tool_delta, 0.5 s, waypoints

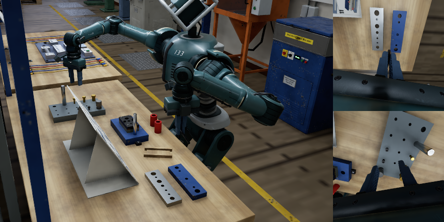R -419 620 1585, 1 100 0, -83 1 56, 44. L 68 570 1034, 0 100 1, 96 0 29, 5. Base. Camera 809, 2 43 90, 100 -4 0

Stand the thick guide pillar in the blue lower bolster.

R496608513499500500500 L500500500500500500495
